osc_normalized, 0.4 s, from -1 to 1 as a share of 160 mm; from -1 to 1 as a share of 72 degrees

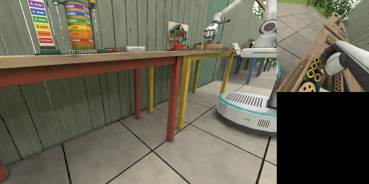R 470 190 887, 2 1 -100, 8 100 2, 18, tips 22 47 176, 34 86 178, 9 87 178, -14 60 80, -31 59 72. Base. Camera -13 1714 807, 70 -63 -33, -67 -74 -2

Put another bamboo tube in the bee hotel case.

[0.000, 0.002, 0.009, 0.000, 0.000, 0.000, 0.74, -0.019, -0.183, 0.063, 0.013, 0.088, 0.027, 0.003, 0.090, 0.034, 0.000, 0.000, 0.000, 0.000, 0.000, 0.000, 0.000, 0.000, 0.000]
